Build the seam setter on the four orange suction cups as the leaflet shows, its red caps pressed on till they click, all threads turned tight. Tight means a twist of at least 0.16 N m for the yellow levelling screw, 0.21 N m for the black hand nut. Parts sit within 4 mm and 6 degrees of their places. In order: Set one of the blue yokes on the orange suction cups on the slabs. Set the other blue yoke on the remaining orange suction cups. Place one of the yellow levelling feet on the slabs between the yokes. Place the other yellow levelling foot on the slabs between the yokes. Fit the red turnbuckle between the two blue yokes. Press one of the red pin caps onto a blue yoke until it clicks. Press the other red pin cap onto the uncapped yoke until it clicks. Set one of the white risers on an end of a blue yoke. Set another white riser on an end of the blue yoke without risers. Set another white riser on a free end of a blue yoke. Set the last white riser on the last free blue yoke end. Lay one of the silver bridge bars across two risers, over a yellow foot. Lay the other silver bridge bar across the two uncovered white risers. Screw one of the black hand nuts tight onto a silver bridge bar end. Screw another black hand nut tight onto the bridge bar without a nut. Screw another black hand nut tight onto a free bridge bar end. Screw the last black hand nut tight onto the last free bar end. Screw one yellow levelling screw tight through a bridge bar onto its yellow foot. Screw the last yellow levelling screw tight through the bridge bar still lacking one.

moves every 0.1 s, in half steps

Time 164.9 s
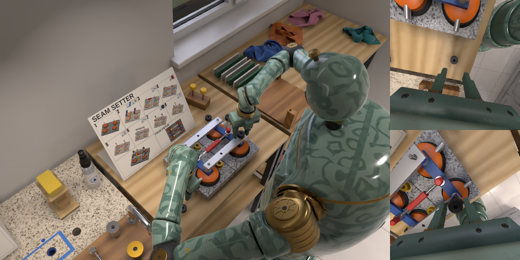C550 R549748450498600501594501534041e599689503 L494750385500600501572501431038e487703312

R502478500 L500500500500484500505
R498458504500498500503 L500502500500466500500
R484460526500486500500 L500506500500448500500
R470476549500474500500 L500514500500434498500
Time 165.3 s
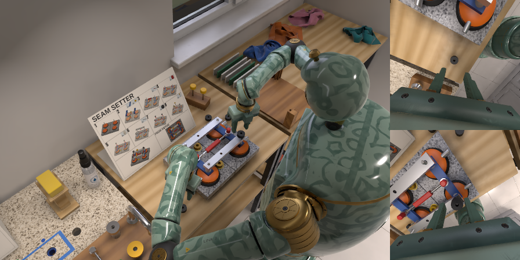C550 R547741454498600501591501541044e599685504 L494751385500600501589501455043e486702312

R464490562500466500500 L500526502500428498500e504510500
R462498566500464500500 L500540502500430500500e510522499
R462502566500464500500 L502560500500448500500
R462502564500462500500 L502574498500468500500
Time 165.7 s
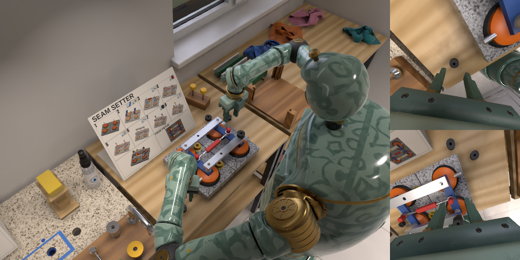C550 R539741468499600500577501564044e602685505 L494762385500600501600500498043e488706312

R462502564502462500500 L502562500500486500500
R460502566502464502500 L500540500
R460502566502464502500 L500520498
R462502566502464502500
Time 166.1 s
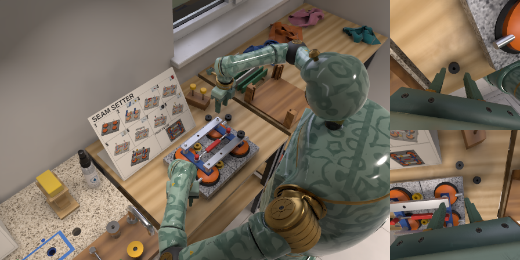C550 R530741483499600500556500583044e600687504 L494770385500600501600500502043e491711312

R462502564502464502500
R462504564502464502500
R462520564502464500500e477524488
R465540557502466500500
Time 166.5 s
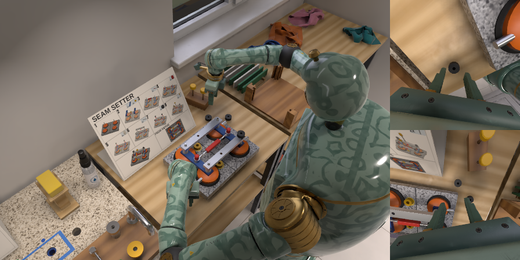C550 R522745497500600500532500595044e596690502 L494770385500600501600500502043e491711312

R475560538502476502500
R486574521502488502500
R495582509
R498580500 L502500500
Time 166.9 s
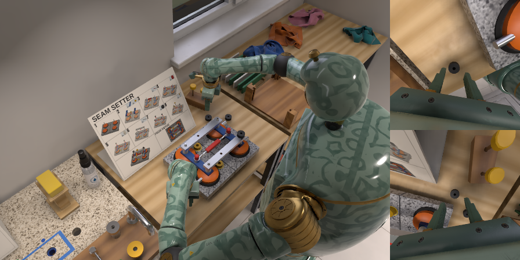C550 R519761501500600501524499597044e592698499 L494770385500600501600500502043e491711312

R500564498500500502500
R500544498
R502520498
hold
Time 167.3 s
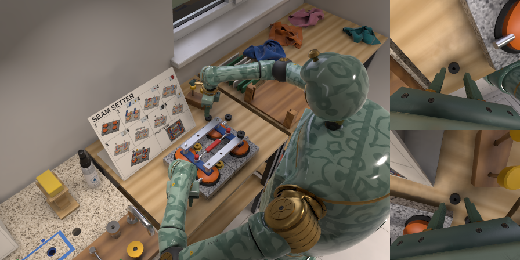C550 R519769501499600500524500597044e591703497 L494770385500600501600500502043e491711312

hold
R500500500
hold
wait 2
R504514498
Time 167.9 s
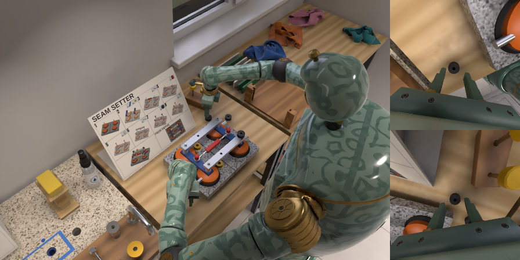C550 R519769501499600501524500597044e592703497 L494770385500600501600500502043e491711312

R506532497
R506544497
R502544500502500500500
R502534500
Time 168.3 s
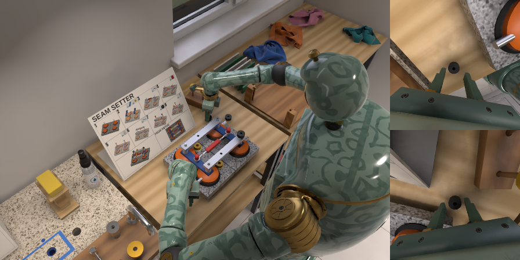C550 R520778501499600501524499597044e591706495 L494770385500600501600500502043e491711312

R500520500
hold
hold
hold
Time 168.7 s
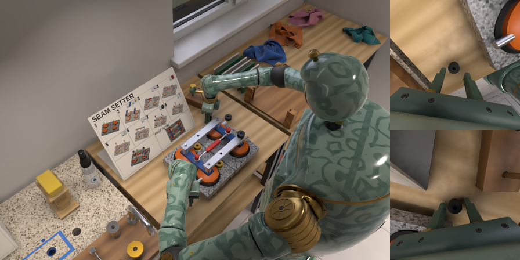C550 R520780501499600501524499597044e591708494 L494770385500600501600500502043e491711312

R502500498500500500480
hold
hold
hold
hold
R500500500500500500504
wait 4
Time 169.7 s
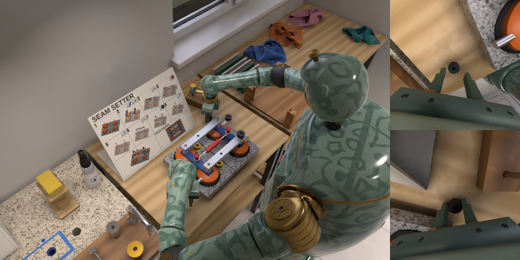C550 R520780500499600501524499597031e591708494 L494770385500600501600500502043e491711312

R500476500
R500450498500498500500
R497422490500486500500
R492408477500470500500
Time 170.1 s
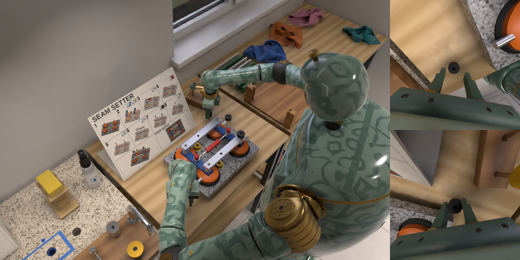C550 R520771500499600501520499598031e592704496 L494770385500600501600500502043e491711312

R484416457500446500500
R476434440500424498500
R474450432500412498500
R473462430500410498500
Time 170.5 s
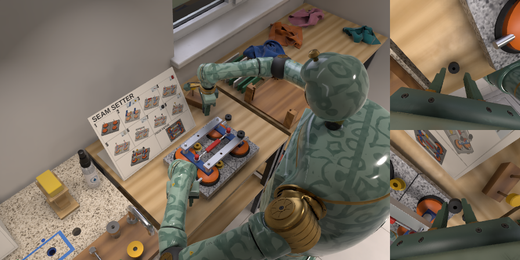C550 R515755488499600501468499595031e588699497 L494770385500600501600500502043e491711312

R474468432502412500500
R473468430500412500500
R473466430500412500500
R473466430500412500500
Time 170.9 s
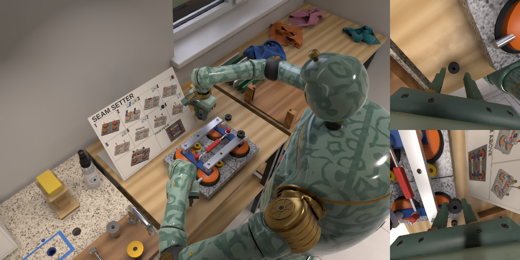C550 R509748473498600501416498554031e579698493 L494770385500600501600500502043e491711312

R474468432502412498500
R474468432502412500500
R473468430500410500500
R474466432500410500500
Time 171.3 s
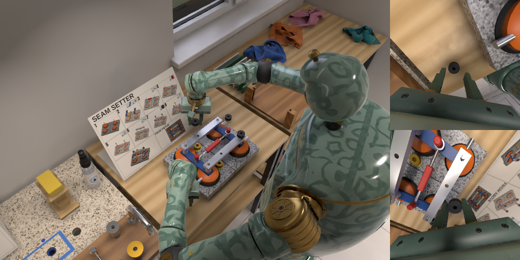C550 R503742458499600501401499489031e569697486 L494770385500600501600500502043e491711312

R474468432500412500500e454500458
R474468432500412500500e456502454
R474470432500414500500e457500452
R476476438500420500500
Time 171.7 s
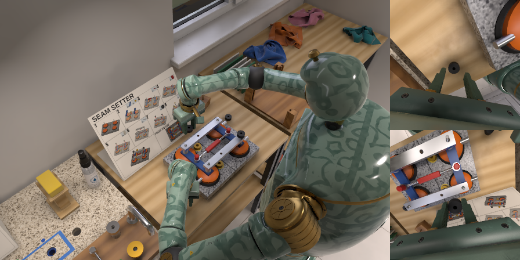C550 R497735443499600501428500430031e560696477 L494770385500600501600500502043e491711312

R484498455500442500500
R492516477500468502500
R497516492500488502500
hold
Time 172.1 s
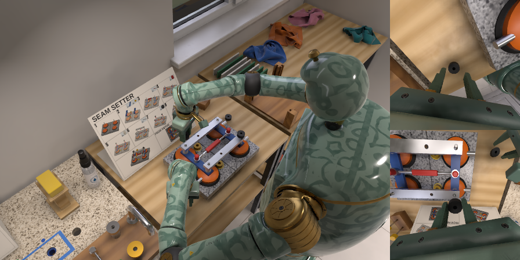C550 R494736437499600501452500412031e556699471 L494770385500600501600500502043e491711312

hold
hold
hold
R502514500500500498500
R504528500
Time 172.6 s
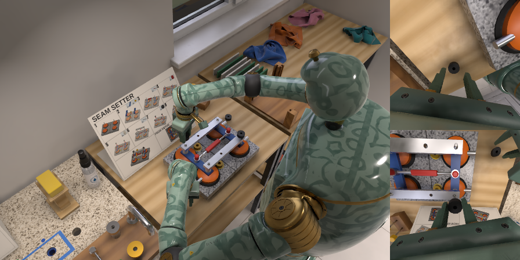C550 R495738437499600501452500412031e556699471 L494770385500600501600500502043e491711312

R504534500
R502534500498500500500
R500528500
R500518500500500500500
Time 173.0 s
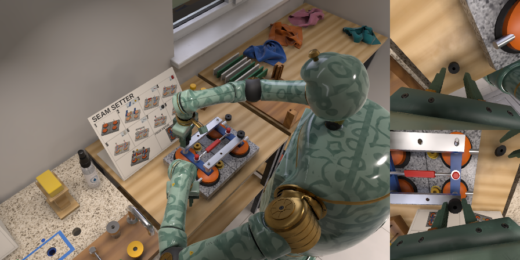C550 R495745437500600500452500412031e558704470 L494770385500600501600500502043e491711312

hold
hold
hold
R500500500
hold
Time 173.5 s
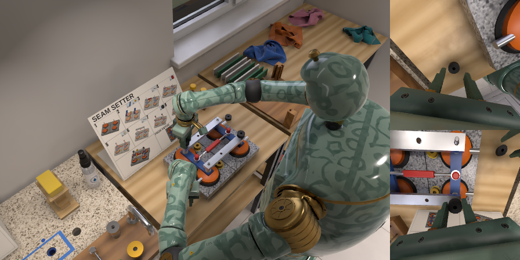C550 R495746437500600500452500412031e558705469 L494770385500600501600500502043e491711312

R502504500
R502510500500504500500
R502508500500526500500
R500502500500554500500
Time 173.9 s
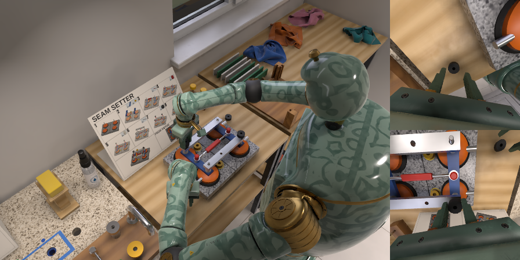C550 R495747437500600500440500420031e558705469 L494770385500600501600500502043e491711312

R500502500500584500500e498494504
R500502500502604500500
R502502500500612498500
R502502500500616498500
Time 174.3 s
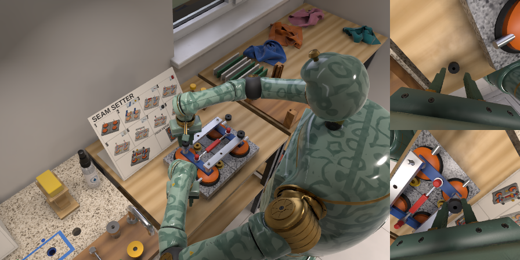C550 R495747437499600500401499485031e558703471 L494770385500600501600500502043e491711312

R502502500502616498500
R502502500502614498500e497486506
R502500500500614498500
R502500500500616498500
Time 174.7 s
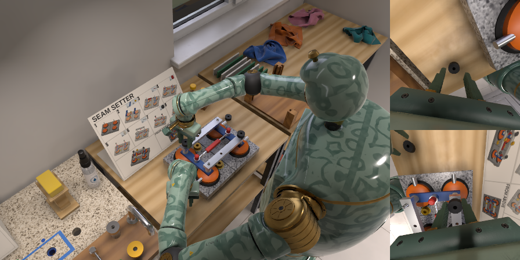C550 R494747437499600500424499566031e557699473 L494770385500600501600500502043e491712312

R504500500500616498500
R504500500500616498500
R504500500500614498500e498484504
R504500500500614498500
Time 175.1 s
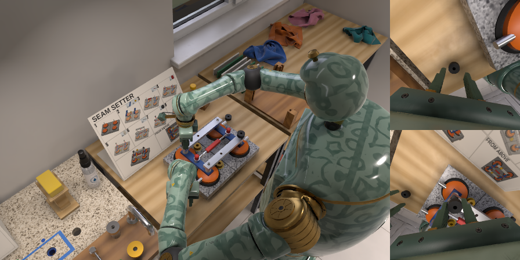C550 R494747437499600500502500600031e557694475 L494770385500600501600500502043e491711312

R504500500500614498500
R504500500500614498500
R504500498500616498500
R504500498500616498500
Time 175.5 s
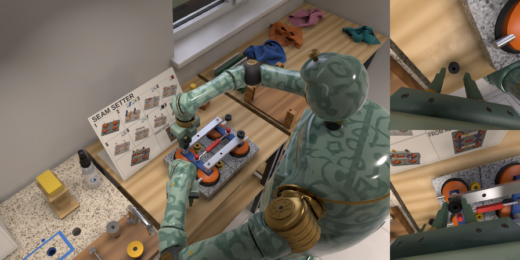C550 R494747437500600500577500563031e556689476 L494770386500600501600500502043e491711312

R504498498500614498500e498484502
R504498498500610498500
R504498498500594498500
R502498498500570498500
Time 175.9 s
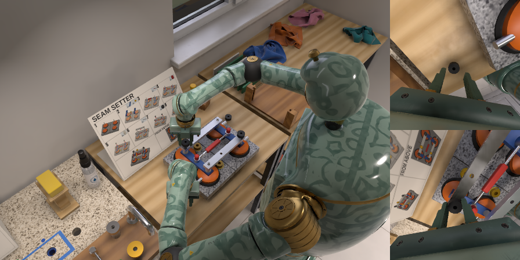C550 R495747437500600500600500493031e556685476 L494770385500600501600500502043e491711312

R502498498500538498500
hold
hold
R502498498500500500510
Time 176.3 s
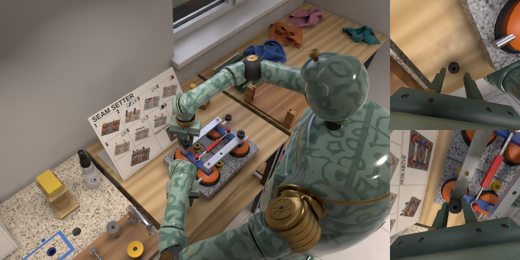C550 R495747437500600500598500483031e555684476 L494770386500600501600500502043e491711312

hold
hold
hold
R500500500500496498500
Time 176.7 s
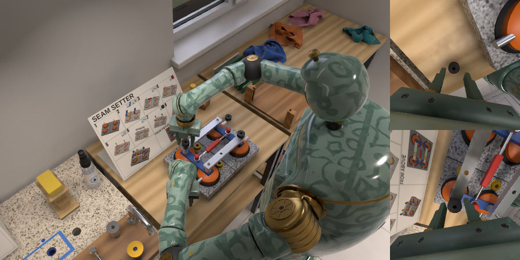C550 R495747437500600500599500483041e555684476 L494770385500600501600500502043e491711312

R502500500500474500500
R502500500500446500500
R500498500500416500500
R500498500498396500500
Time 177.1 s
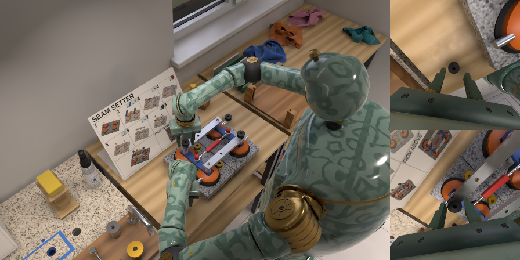C550 R495747437500600500595500531041e555686476 L494770385500600501600500502043e491711312

R502500500498388500500
R502500500500386500500
R500500500500386500500e503526494
R500498498500384500500
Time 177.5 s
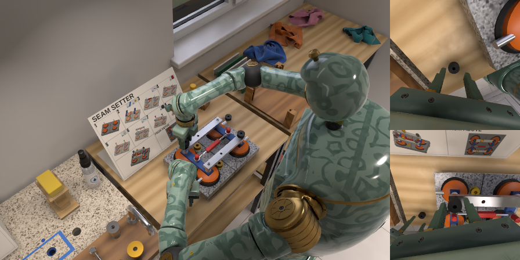C550 R495747437500600500539500592041e556691475 L494770385500600501600500502043e491711312

R500500498500386502500
R500500500498386502500
R502498500500386500500
R502500500500384500500
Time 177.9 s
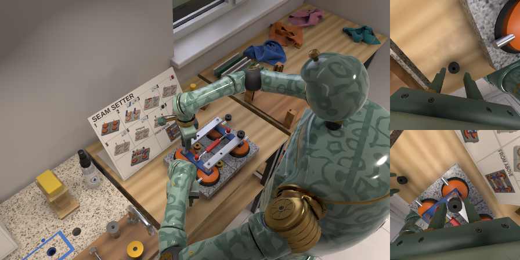C550 R495747437500600500454500589041e557695474 L494770385500600501600500502043e491711312

R500500498500386500500e503524490
R500500500500386500500
R502498500500386500500
R502498500500384500500
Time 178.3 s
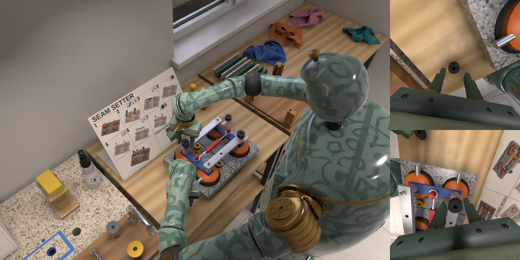C550 R495747437500600500403500523041e557700472 L494770385500600501600500502043e491711312

R500500500500384502500
R500500498498386500500e503524488
R502498498498386500500
R502500500500386502500
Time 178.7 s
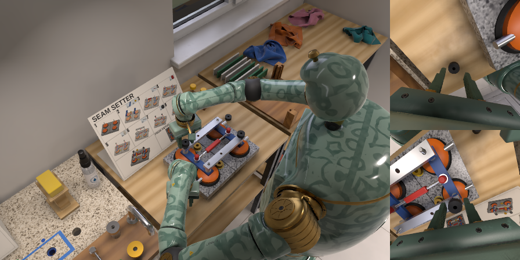C550 R495747437500600500420500441041e558704470 L494770385500600501600500502043e491712312

R500500500500386502500
R500500500500386500500
R500498500500386500500e502518484
R502500498500386500500
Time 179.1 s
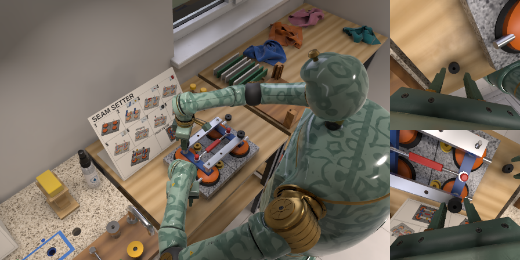C550 R495747437500600500493500400041e558707467 L494770385500600501600500502043e491711312

R502498500498384500500
R500500500498388500500
R500500500500408502500
R502500500500432502477e503516488
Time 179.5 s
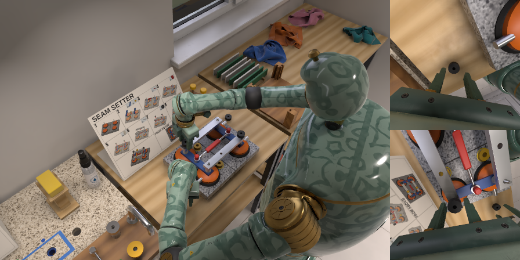C550 R495747437500600500563500422040e559710465 L494770385500600501600500502043e491711312

R502498500500462500500
R502498498500486500500
hold
R502498498500506500500
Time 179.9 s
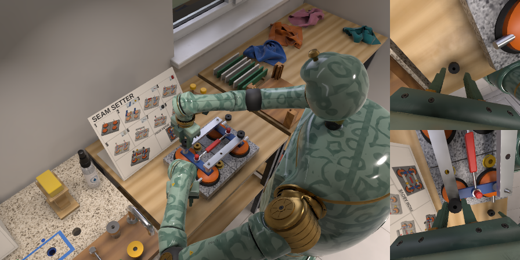C550 R495747437500600501571500430030e559712464 L494770386500600501600500502043e491711312

R502498498500528500500
R502498498500554500500
R502498498500584500500
R502498498500606500500
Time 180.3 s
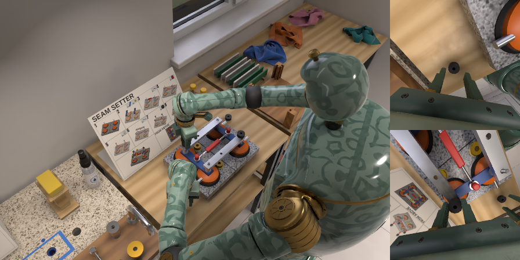C550 R495747437500600500531500405030e559710466 L494770385500600501600500502043e491711312

R502498498500614500500e497486512
R502498498500616498500
R502498498500616498500
R502498498502616500500
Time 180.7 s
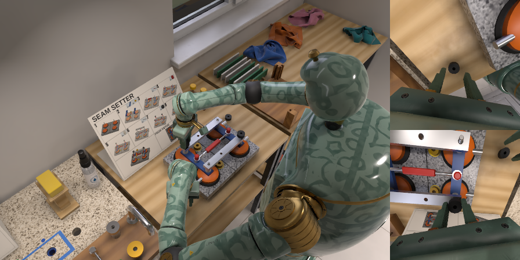C550 R495747437500600500447500415030e559706469 L494770385500600501600500502043e491711312

R502498498502614500500e497484508
R502498500500614498500
R502498500500614498500
R502498500502614498500
